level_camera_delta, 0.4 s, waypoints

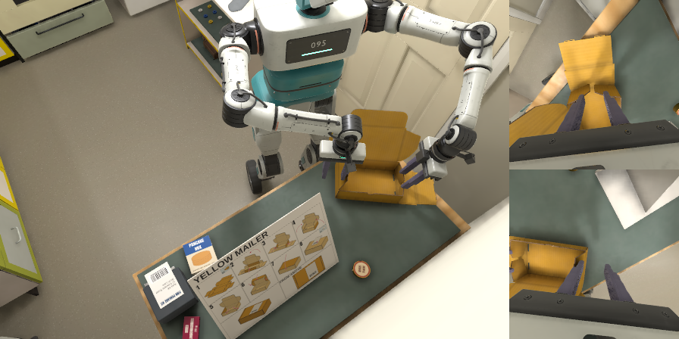R 232 1027 548, 0 100 0, -99 0 11, 50. L 486 1078 558, -26 97 1, -10 -1 -100, 45. Base. Camera 1961, -2 87 49, 100 3 0

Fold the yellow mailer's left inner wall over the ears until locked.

R530530500500501500501 L501508501501500500501 B500500500
